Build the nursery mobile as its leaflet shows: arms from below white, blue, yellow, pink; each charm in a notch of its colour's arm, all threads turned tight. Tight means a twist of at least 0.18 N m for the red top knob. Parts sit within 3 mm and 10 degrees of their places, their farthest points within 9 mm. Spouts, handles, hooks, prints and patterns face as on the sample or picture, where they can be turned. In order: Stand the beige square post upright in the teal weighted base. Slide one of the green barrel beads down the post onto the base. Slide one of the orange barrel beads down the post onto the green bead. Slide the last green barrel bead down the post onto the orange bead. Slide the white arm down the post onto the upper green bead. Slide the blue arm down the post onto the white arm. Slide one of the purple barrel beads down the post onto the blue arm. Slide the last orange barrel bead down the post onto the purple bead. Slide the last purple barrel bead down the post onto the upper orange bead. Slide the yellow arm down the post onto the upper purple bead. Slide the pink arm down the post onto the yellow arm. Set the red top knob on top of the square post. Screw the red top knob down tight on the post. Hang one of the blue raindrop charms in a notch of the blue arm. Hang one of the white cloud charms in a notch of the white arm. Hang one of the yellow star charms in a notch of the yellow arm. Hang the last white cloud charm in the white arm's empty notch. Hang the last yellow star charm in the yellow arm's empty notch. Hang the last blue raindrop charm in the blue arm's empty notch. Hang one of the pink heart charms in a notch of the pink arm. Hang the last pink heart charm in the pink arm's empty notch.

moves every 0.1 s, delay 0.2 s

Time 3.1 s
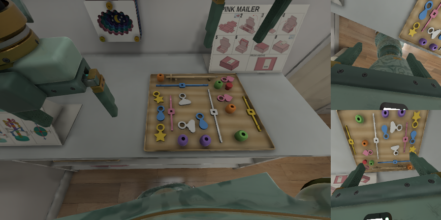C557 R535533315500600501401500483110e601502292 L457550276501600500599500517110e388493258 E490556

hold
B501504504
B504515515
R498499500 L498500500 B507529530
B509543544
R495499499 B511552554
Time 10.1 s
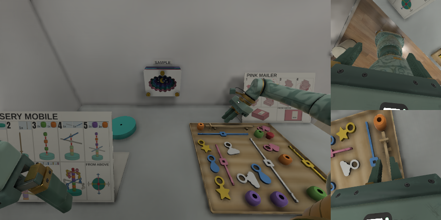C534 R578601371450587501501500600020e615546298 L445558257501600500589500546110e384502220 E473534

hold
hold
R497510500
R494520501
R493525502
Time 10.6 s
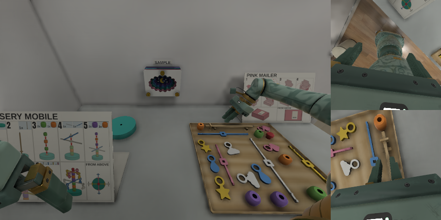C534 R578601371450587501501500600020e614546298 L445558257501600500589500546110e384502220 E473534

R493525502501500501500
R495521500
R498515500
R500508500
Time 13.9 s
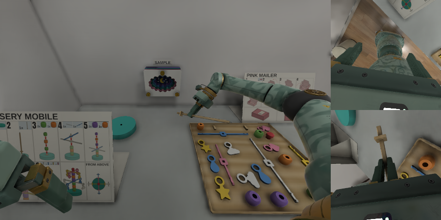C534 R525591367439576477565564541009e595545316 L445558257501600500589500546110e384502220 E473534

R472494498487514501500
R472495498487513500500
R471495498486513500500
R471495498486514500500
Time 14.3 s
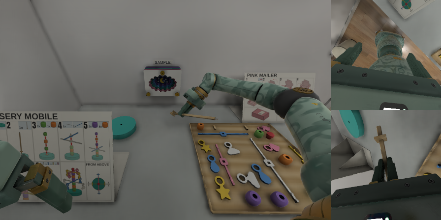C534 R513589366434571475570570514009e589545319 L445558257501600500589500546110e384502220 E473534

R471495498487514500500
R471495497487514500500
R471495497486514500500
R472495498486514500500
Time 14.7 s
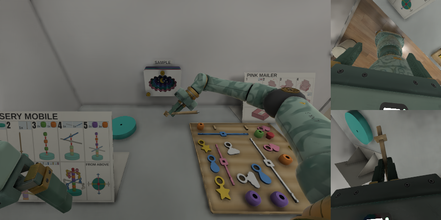C534 R500587365429566475570570485009e584546322 L445558257501600500589500546110e384502220 E473534

R472494499487514500500
R471495499487513500500
R471495498487514501500
R471496498486514501500
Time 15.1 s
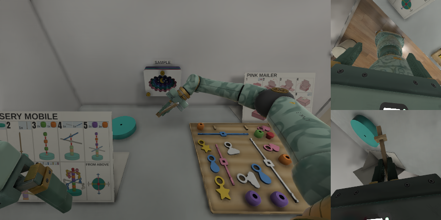C534 R490586365425561476565565461009e580547323 L445558257501600500589500546110e385502220 E473534

R472495498486514500500
R471495499487514500500
R471496499487514500500e486497504
R472497499486514500500
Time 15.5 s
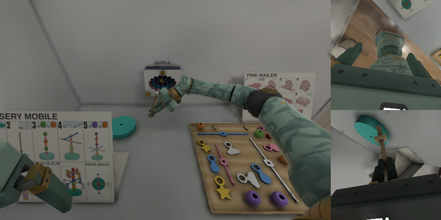C534 R477584364420557480555555437009e575548325 L445558257501600500589500546110e385502220 E473534

R472496499486514500500
R472497499487514500500
R472497499487514500500
R472498499487513500500
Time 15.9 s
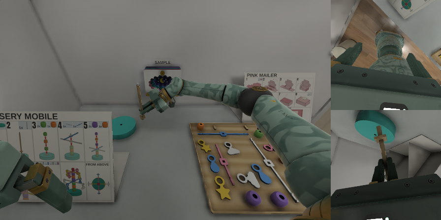C534 R465583364416553485540540417009e569547326 L446558257501600500589500546110e385502220 E473534

R472498499487514500500
R472499499486514500500
R472501499486514500500
R474504499488513500500
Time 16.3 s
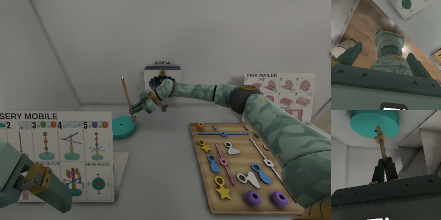C534 R453582364414551492522522405009e561547328 L446558257501600500589500546110e385502220 E473534

R478505499489511500500
R483504499492509501500
R489503500494506500500
R495502499497503500500
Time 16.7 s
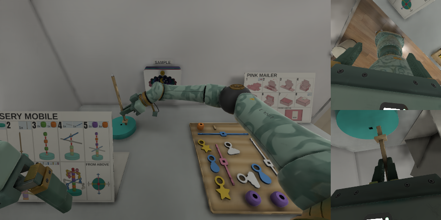C534 R442584364413549498503503400009e552546328 L446558257501600500589500546110e385502220 E473534

R498500499
hold
hold
R494500507500501500500
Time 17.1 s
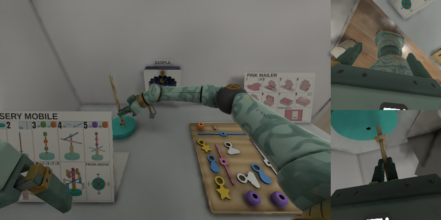C534 R440585364413549499501500400009e550546328 L446558257501600500589500546110e385502220 E473534

R488501514
R484502517
R485504517501501500500
R490507511
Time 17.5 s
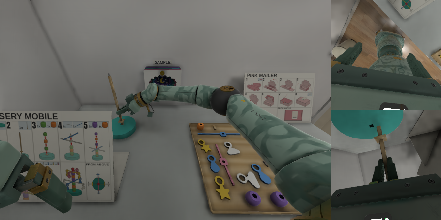C534 R437585367413549500500500400009e546547328 L446558257501600500589500546110e385502220 E473534

R496510504
R500509500
R501508500
R501505500
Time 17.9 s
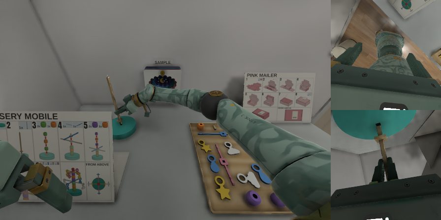C534 R433589371413549501499501400009e538551326 L446558257501600500589500546110e385502220 E473534

hold
hold
R500506500
R500510499
R500514499
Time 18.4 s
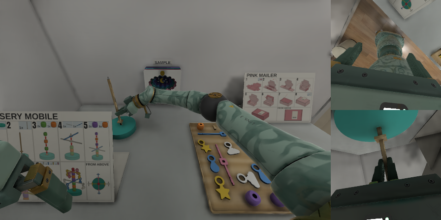C534 R433590372413549501499500400009e537553326 L445558257501600500589500546110e384502220 E473534

R500516500
R499518500
R499517500
R499514500
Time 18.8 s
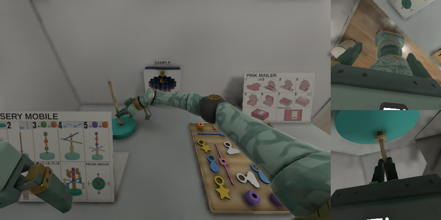C534 R433593372412548501499501400009e537555326 L445558257501600500589500546110e384502220 E473534

hold
R500508500
hold
hold
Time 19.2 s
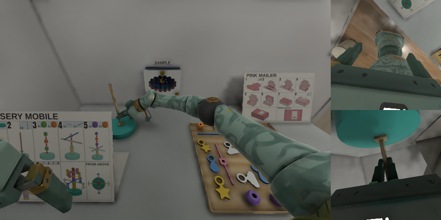C534 R433596372412548501499501400009e536556326 L445558257501600500589500546110e384502220 E473534

R500506500
R500503500
R500501500
R500499499
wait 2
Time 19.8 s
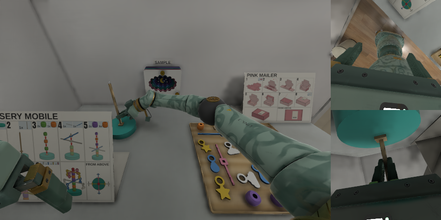C534 R433595371413549501499500400009e537556326 L446558257501600500589500546110e385502220 E473534

R500499500500500499500
hold
hold
R510499494500497500500
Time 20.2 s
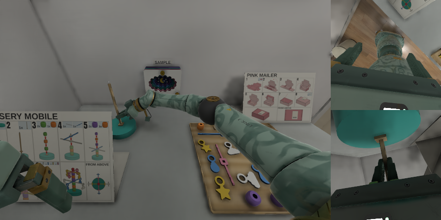C534 R433595371413550501499500400009e537555326 L446558257501600500589500546110e385502220 E473534

R520499489500494500500
R529499485500492499500
R532499483499490499500
R534499484499490499500
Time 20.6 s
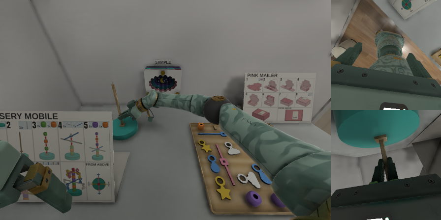C535 R439595368413549495506501400009e544555327 L446558257501600500589499546110e385502220 E473534

R532499483499490500500
R533499484500491500500
R533499483500491500500
R534499484499491500500
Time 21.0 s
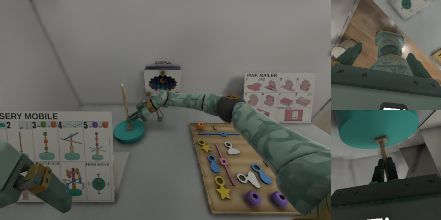C535 R452595361415550483520501402009e556555327 L446558257501600500589499546110e385502220 E473534

R532499484499490500500
R533500484499490499500
R532498483499491500500
R534499484500491500500
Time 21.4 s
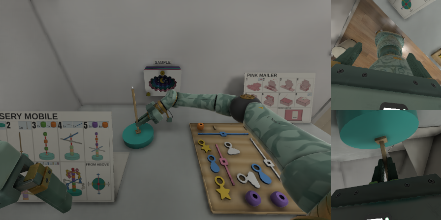C535 R463596355418550473532501405009e564554327 L446558257501600500589499546110e385502220 E473534

R533498484499490500500
R531498484499490500500
R532499484499491500500
R532498484499491501500
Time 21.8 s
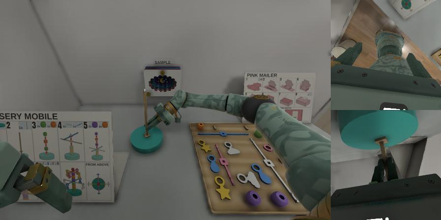C535 R477596348424551461546501411009e575553324 L446558257501600500589499546110e385502220 E473534

R533499484500490499500
R532498484500490500500
R531498484499491501500
R531498484499491500500
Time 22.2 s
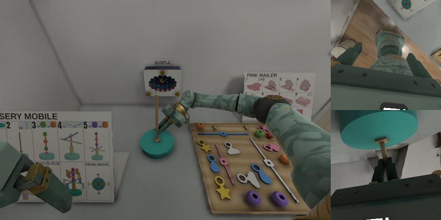C535 R490596342430551451558502419009e583552322 L446558257501600500589500546110e385502220 E473534

R532499485499491500500
R528498487499492500500
R522497491499494500500
R511499495
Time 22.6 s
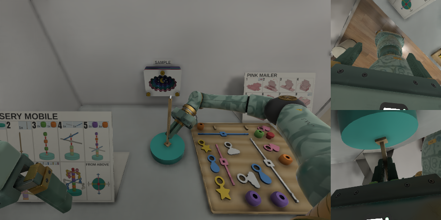C534 R502596335437551442568501427009e590551319 L446558257501600500589500546110e385502220 E473534

R502501499
R497502501
R496503502
hold
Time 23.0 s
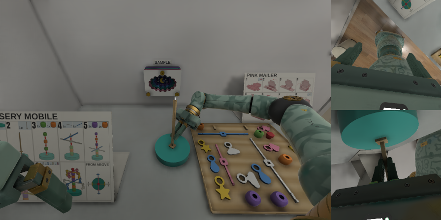C534 R505596335438551440570501429009e590551318 L445558257501600500589500546110e384502220 E473534

hold
hold
R497501502
R496500501501501500514
R497499501
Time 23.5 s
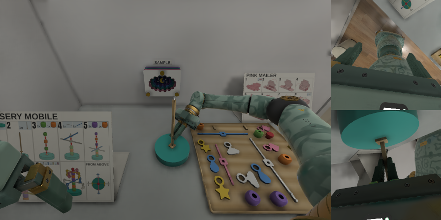C534 R504597335439550439571500429009e589552319 L445558257501600500589500546110e384502220 E473534

hold
hold
hold
hold
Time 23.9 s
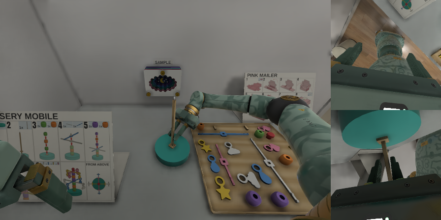C534 R504596335439551440570501429023e589551319 L446558257501600500589500546110e385502220 E473534

hold
hold
R505492505
R512485511
R521481515503499500500
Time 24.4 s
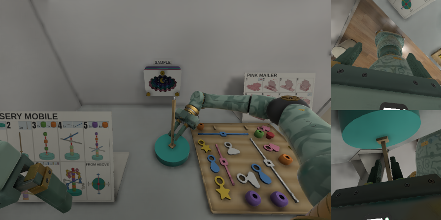C534 R505595336438551440570501429023e589551319 L446558257501600500589500546110e385502220 E473534

R528484515506497500500e507486497
R532496511511494500500
R533508506515492500524
R533515502517491500500
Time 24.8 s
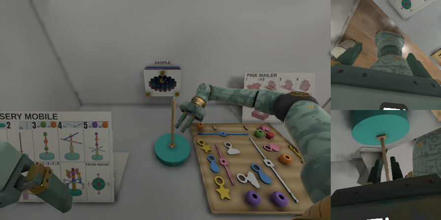C534 R514590341440554441572505431023e592548318 L445558257501600500589500546110e384502220 E473534

R533515502517491500500
R534515502517491500500
R534515502517491499500
R533515503517492499500
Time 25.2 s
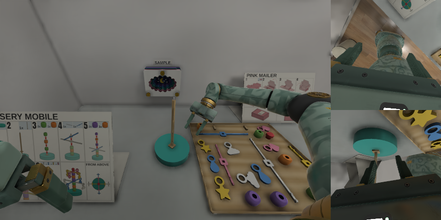C534 R528596343447568449580521444047e599546313 L445558257501600500589500546110e384502220 E473534

R533514503517492500500
R533514503517492500500
R532514503516491499500
R529513503515492499500
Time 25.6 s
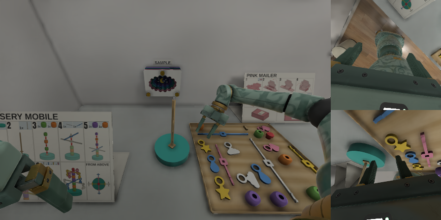C534 R544603345453581464587534463047e609546304 L445558257501600500589500546110e384502220 E473534

R526511502513493500500
R520508501510495500500
R514505501507497500500
R506502501
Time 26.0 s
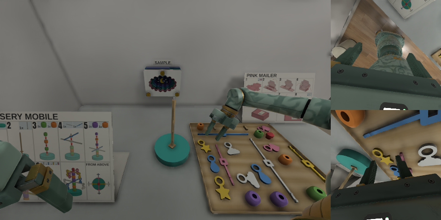C534 R554608346456586474590539478047e614546299 L445558257501600500589500546110e384502220 E473534

R502500500
hold
hold
R500497500501500500500 L500498499
R500492500e500495499 L501493499e503490495
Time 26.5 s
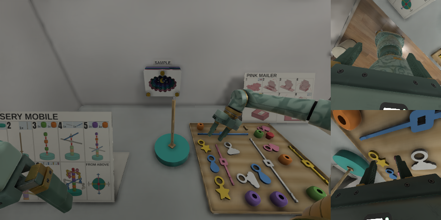C534 R557609346457587477590539481047e616546296 L445558257501600500589500546110e384502220 E473534

R500485500e500489499 L501485498e506480491
R501478499e500485498 L501478498e507474490
R501474498e500483498 L501474498501500500500e507472490
R501473499e499481498 L500474499e507472490
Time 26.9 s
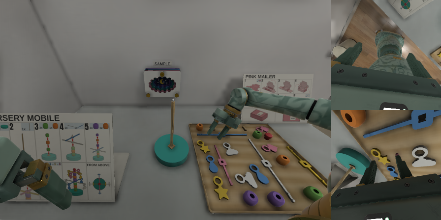C534 R556607348457587478590540482047e615547297 L445557259501600500589499546110e385499219 E473534

R500475500e499480499 L500475500e507473492
R500478500e499481499 L500478500e506475494
R500477500e499481499 L500478500e505476494
R500478500e499482499 L500478499e505477495
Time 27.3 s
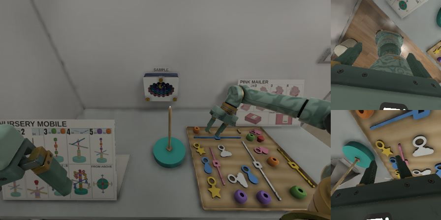C534 R554606352457587478590540482047e613549300 L443556263501600501589499546110e386499219 E473534

R500479500e498482499 L500479499e505477495
R500479500501500499500e499482499 L500479500e505477496
R500479500e498482499 L500479500e505477496
R500479500500500500500e498482499 L499478500e505476496
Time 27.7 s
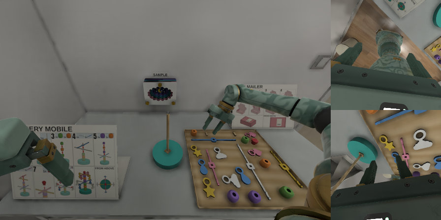C534 R552607355457587478590540482047e611551304 L441557266501600501589499546110e386499220 E473534

R500479500e498483499 L499479500e505476496
R500483500e497484500 L500483500500500500500e504478498
R500490500e497489500 L500489501e503484500
Re498497500 L500495501499500500500e502492500
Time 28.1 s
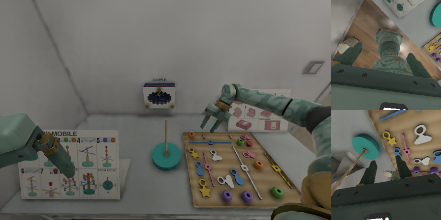C534 R550608359457588478590540482047e608553307 L439558270501600500589499546110e386497222 E473534

hold
hold
R500498499500500500500
hold
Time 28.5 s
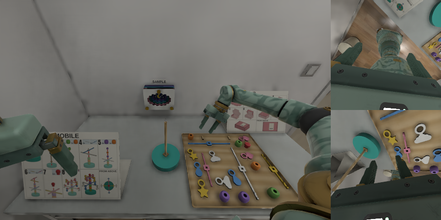C535 R550610360457588478590540482047e607554307 L439559271501600499589500546110e386497223 E473534

R501499499502495501500
R501499500511478505500
R500499500519460510500
R500499500523451513500 L500500499
